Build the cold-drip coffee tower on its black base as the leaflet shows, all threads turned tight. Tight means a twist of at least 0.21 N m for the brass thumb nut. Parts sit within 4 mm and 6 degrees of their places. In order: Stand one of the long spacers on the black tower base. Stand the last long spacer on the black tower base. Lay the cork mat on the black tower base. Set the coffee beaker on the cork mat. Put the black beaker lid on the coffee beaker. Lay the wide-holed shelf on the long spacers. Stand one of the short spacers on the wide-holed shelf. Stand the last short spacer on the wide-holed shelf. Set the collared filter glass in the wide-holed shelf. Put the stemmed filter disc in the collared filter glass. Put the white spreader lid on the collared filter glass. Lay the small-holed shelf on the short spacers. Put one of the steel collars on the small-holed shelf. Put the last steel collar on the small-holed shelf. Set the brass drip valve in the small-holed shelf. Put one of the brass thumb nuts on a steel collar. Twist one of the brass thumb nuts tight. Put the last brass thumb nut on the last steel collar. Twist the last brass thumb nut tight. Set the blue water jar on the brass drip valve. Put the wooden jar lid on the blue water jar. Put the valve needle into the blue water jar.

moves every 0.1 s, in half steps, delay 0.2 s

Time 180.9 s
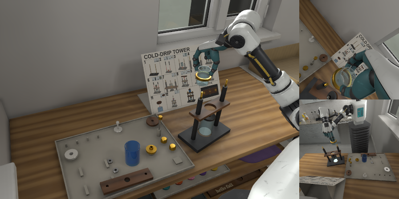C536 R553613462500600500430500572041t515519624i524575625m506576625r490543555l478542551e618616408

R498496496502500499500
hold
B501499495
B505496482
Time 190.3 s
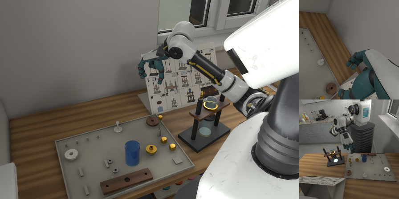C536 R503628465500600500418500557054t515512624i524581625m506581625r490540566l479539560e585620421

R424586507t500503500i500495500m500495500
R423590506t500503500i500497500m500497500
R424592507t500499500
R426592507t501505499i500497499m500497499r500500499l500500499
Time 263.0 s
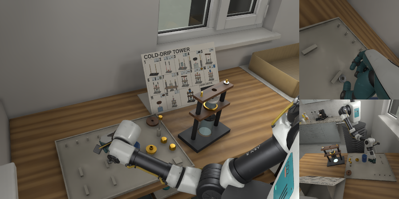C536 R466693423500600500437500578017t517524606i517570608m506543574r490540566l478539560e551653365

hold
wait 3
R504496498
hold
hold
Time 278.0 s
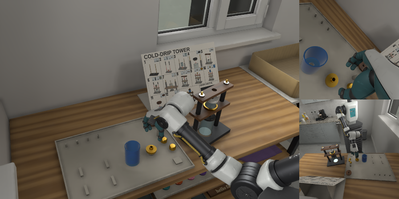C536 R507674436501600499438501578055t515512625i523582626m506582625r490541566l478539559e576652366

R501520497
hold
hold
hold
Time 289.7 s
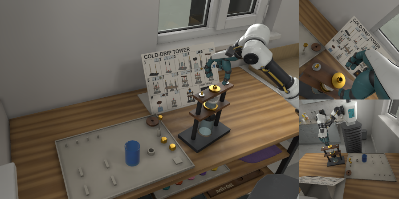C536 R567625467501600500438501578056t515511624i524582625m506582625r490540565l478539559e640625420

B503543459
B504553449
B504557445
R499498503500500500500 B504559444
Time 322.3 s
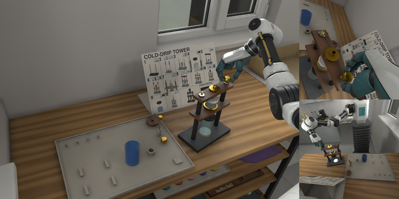C536 R582633479500600500404500529021t516528624i524565625m506565625r490541564l479539559e600600397

R500494496500506500500r500500497
R500494496500526500500r500500497l500500498
R500494496500550500500r500500497l500500498
R499496494502574499500
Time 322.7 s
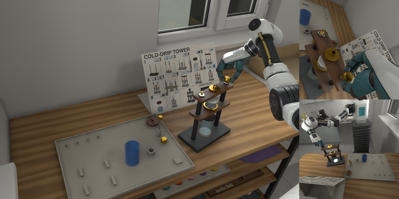C536 R582633479500600500405500531021t516529624i523565625m507565625r490540561l479539555e600601397

R499496494500588500500r500501497l500501498
R500496496500600500500
R498496496500610500500
R498496496500618500500t501509498m499494499r499501499l500501499
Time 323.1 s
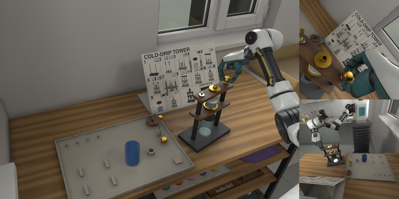C536 R582633479500600500432500573021t515529624i523565625m507566625r491541558l479540553e607616391

R498496496500624500500
R501496497499628498500
R501496497499630498500r500502499l500501499
R500494496499626498500
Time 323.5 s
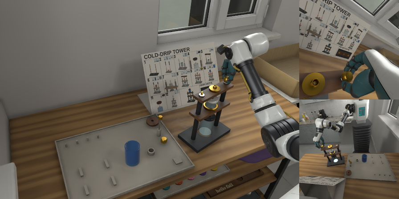C536 R582633479499600500505500600021t515529624i523565625m506565625r490542556l478541551e598625387

R500494496499612498500
R500494496499600498500
R502494495499588498500
R500494496499576498500
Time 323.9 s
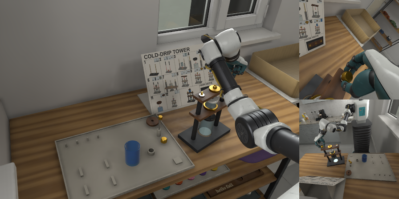C536 R582633479499600500575501566021t515529624i523564625m506564625r490543556l478542551e579619389

R500494496499540498500t500505499i500498499m500498499
R499494494500492500500t500501500i500501500m500501500
R501496493502450499500t500498500i500502500m500502500
R502496495502424499500t500496500i500504500m500504500
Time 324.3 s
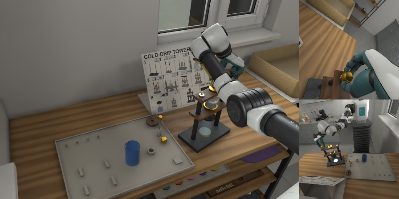C536 R582633479500600500595501531021t515528624i524565625m506565625r490543556l478542551e570604393

R500496496500412500500t500494500i500505500m500506500r500499502l500499501
R499496498500398500500t500495500r500496504l501497503
R499498498500382500500t500498500r500499505l500499504
R501498497501374502500r500499503l500499503
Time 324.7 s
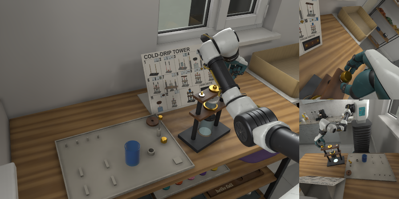C536 R582633479500600500568500573032t516523624i524570625m506570625r490543557l478541551e577618390

R500496496501370502500m501500500r500501504l501500505
R498494496501372502500
R498494496501376502500r500501503l501500504
R498494496499384503500t499505500i500495500m500495500r500499503
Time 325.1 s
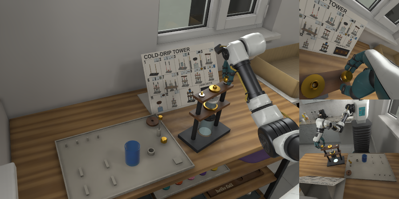C536 R582633479501600500490500600034t516522624i524571625m506571626r490541562l479539557e596625387

R498494496499396503500
R499494498499404503500t500505500i500495500m500494500
R499496498501416502500t500504500i500495500m500495500
R498494496501430502500t500502500i500499500m500499500
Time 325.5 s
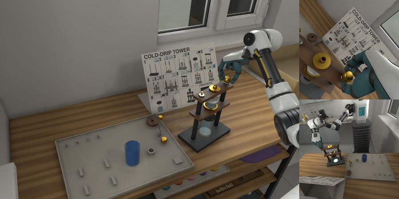C536 R582633479501600500425501566026t515526624i524567625m506567626r490541566l479539560e606617391

R497496493501454502500t500504499i500498499m500498499l500500499
R498496492501478502500t501508498i499497499m500497498r500500497l500500497
Rt501512497i499496499m500495498
Rt500508498i499497500m500497499r500500497l501500497
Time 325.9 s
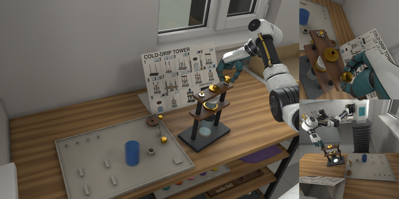C536 R582633479500600500405500530023t515527624i524565625m506565626r490540566l479539559e600602397

R500494496500500500500t500506498i500497499r500500497l501501498
Rl501501498
Rr500500497l500500498
Rl500500498
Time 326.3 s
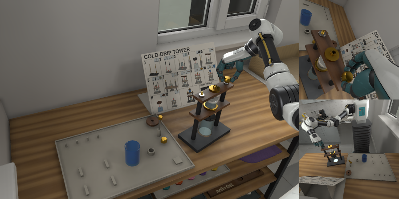C536 R582633479499600500404499529022t515528624i524565625m506565625r490540561l479540555e600601397

R499494494500506500500r500501497l500500498
R500496496500526500500
R500496496500552500500
R499496494500574500500t500507499m500496499r499501499l500501499
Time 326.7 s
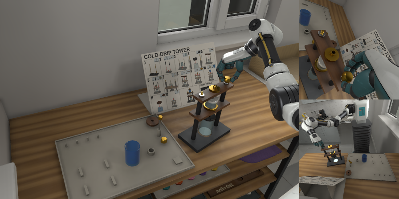C536 R582633479499600500405500531022t515528624i524565625m506565625r491541558l479540553e600601397

R499496494500588500500
R499496494500598500500t502507499
R497496495500610500500t503508498i499496499m499494498r500501499l500501499
R498496496500618500500t503509498i499495499m499493497
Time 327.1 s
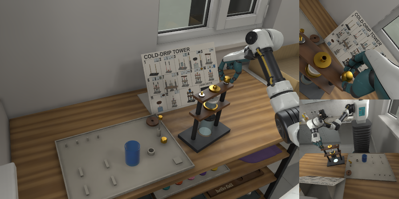C536 R582633479500600500432500573021t514529624i524565625m507566626r490542557l479541552e607616391

R498496496500626500500
R498496496499628498500m500494498
R498496496499630498500m500495498
R498496496499626498500t501510497
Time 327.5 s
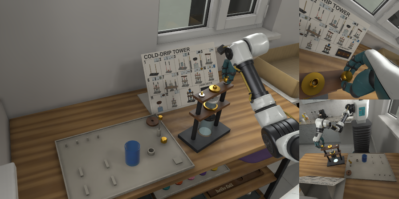C536 R582633479499600500505500600021t515529624i524565625m506564625r490543556l478542551e598625387

R498494496499614498500
R498494496497602499500
R500494496497588499500
R500494496499574498500t501507498i499497499m500498499
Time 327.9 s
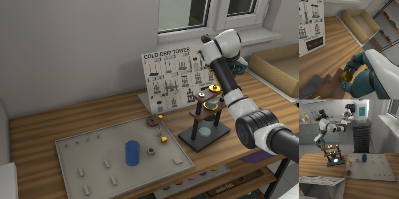C536 R582633479499600501576501565020t515529624i524565625m506564625r490543556l478542551e579620389

R500494496499540498500t501503500i500499500m500499500
R500494496499494498500t500501500i500501500m500499500
R500496496500450500500t500498500i500502500m500502500
R500496496500424500500t500496500i500504500m500504500
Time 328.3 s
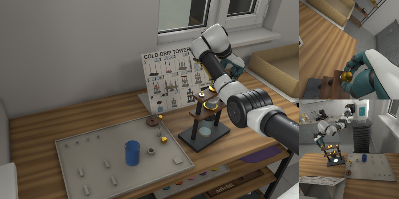C536 R582633479500600500595501531022t515528624i524565625m506565625r490543556l478542551e571604393

R500496496500410500500t500496500i500504500m500505500
R500498496500398500500m500504500r500499501l500499501
R498498496501384502500i500502500m500503500r500499504l500500503
R498496496501374502500l500499504
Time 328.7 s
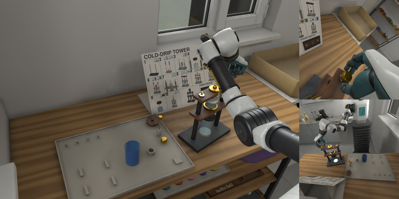C536 R582633479500600499568501574030t515524624i524569625m506569625r490543556l478542551e577617390

R498494496501368502500i500501500r500499507l501497504
R498496496501372502500l501498504
R498496496501376502500r500499504l501499504
R499496498501386502500t500505500i500495500m500495500r500500502
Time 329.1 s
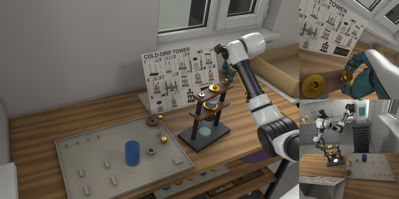C536 R582633479501600499490501600033t515523624i524571625m506571625r490541563l478539556e596625387

R499494498500396504500l500500502
R499494498500404504500t500505500i500495500m500495500r500500501
R500494496499416503500t500504500i500496500m500495500
R500494496501428502500t500503499i499499499m500499499
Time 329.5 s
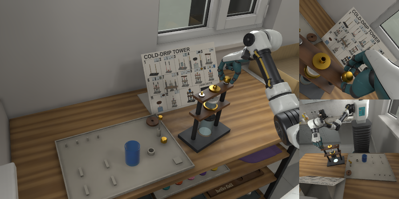C536 R582633479501600500425501566025t515527624i524566625m506567625r490540566l479539559e606617391

R499494494501452502500t500507498i499497499m500497498r500500498l500500498
Rt501511497i499495499m500496498r500500497l501500497
R499494494r500500497
Ri499495499m500496499r500500497l501501497
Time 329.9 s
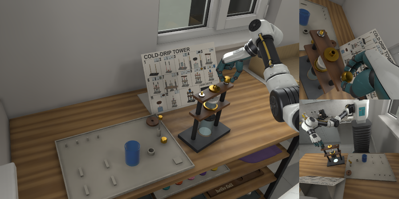C536 R582633479499600500404499529022t516528624i524565625m506565625r490540565l478539559e600602397

Rt500510498i499494499m500495499r500500497
R497496495499506498500r500500497l500500498
R500496496499526498500r500500497l500500498
R500496496502550499500
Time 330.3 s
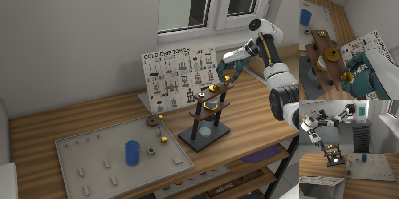C536 R582633479499600500404499529021t516529624i523565625m506564625r490540561l479540555e600601397

R500496496502574499500t500512497r500501497l500501498
R499496494500588500500
R500496496500600500500t501510497i499496498l500501498
R498496496500608500500r499501499
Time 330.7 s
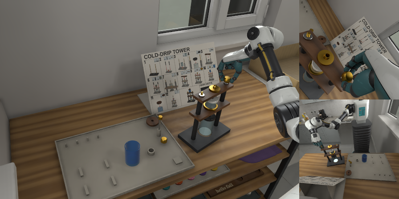C536 R582633479500600500421500562020t514529624i524564626m506565625r490541558l479540553e605612393

R498496496500616500500l500501499
R498496496500624500500i499494499r500501499
R500496496500628500500r500501499
R500496496499632498500
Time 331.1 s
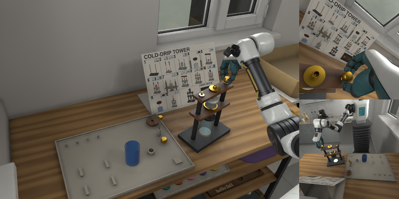C536 R582633479500600500483500599021t515529624i524565625m506565625r490542557l478542551e602624387

R500496496499626498500t501510497
R500494496499612498500m500495498r500501500
R500496496499602498500
R500494496499590498500
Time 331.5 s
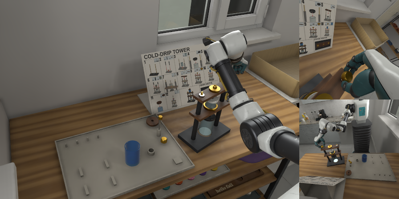C536 R582633479499600500563500578020t515529624i524565625m506565625r490542556l478542551e583622388

R500494496499574498500
Rt500506499i500498499m500498499
R500494496500494500500t500501500i500501500m500500501
R502496495500450500500t500498500i500502500m500502500
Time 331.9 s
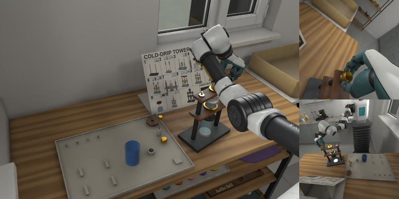C536 R582633479500600500595500532021t515528624i524564625m506564625r490543556l478542551e571607393

R502496495500424500500t500496500i500504500m500504500
R500496496500410500500t500495500i500506500m500506500r500499502l500499501
R498496496500396500500t500495500m500505500r500500504l500500503
R498498496501382502500t500498500r500499504l500499503
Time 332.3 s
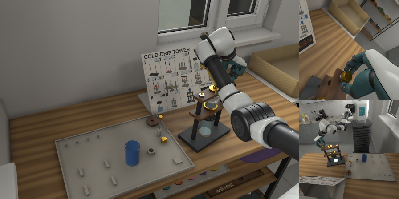C536 R582633479500600500579500561027t515525624i524568625m506567625r490543556l478542551e575614391

R498496496501374502500l501498506
R501496497501370502500r500497504l501499503
R498494496501372502500r500498504l500500503
R498494496501376502500r500499504l500500502
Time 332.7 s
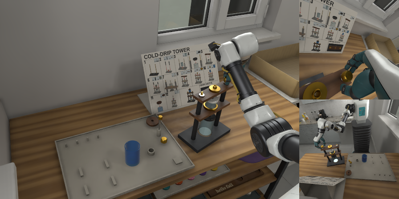C536 R582633479500600499512501599034t515522624i524572625m506571625r490542561l478540556e591625387

R498494496501384502500t500505500i500495500m500495500r500500503l500499503
R499494498499396503500l501499502
R499494498499404503500t500505500i500495500m500495500
R499496498499416503500t500504500i500495500m500495500
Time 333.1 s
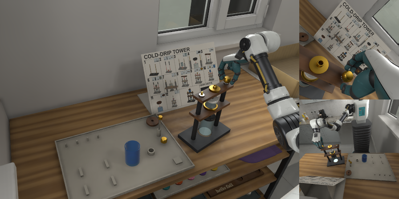C536 R582633479501600500436501577029t515525624i524569626m506569625r490540566l478539559e606620389

R498496496501428502500t500504500
R497494495501452502500t500503499i500498499m500499499l500500499
R498494492t500508498i499497499m500498499r500500498l500500498
Rt500512496i499496498m500497498r500500497l501500497
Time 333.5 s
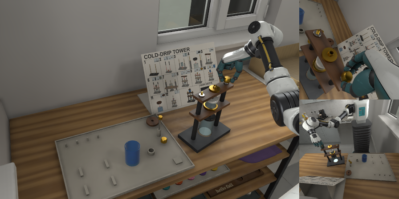C536 R582633479500600500406500534022t516527625i524565626m506564626r490540566l479539560e601605396

Rt500511497r500500497
R499494494500500500500t501511497i499494498m500494498r500500497l501500497
Ri499494499r500500497
Rr500500497l500500498
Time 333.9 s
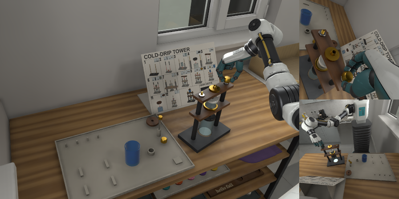C536 R582633479500600500404500529021t515529624i524565625m506565625r490540563l479539557e600601397

R499494494500506500500r500500497l500500498
R500496496500526500500
R500496496502550499500r500501498l500501498
R499496494502574499500t501510498r500501498l500501498
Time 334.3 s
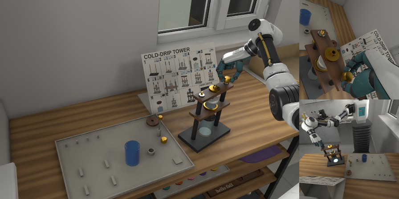C536 R582633479500600499405500531021t515529624i524565625m506564625r491540559l479539554e600601397

R499496494500588500500t500507499i500496499m500497499
R499496494500600500500t501508498m500496499r499501499l500501499
R498496496500610500500t502509498i499495499m500495498
R498496496500618500500t502510497i499494498m500493497r499501499l500501499
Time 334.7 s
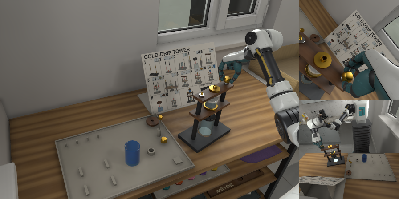C536 R582633479500600500432500573021t514529624i524565625m506565625r491540557l479540552e606616391

R498496496500624500500r500502499
R498496496500628500500t502510497m500494498
R498496496499632498500
R498494496499626498500
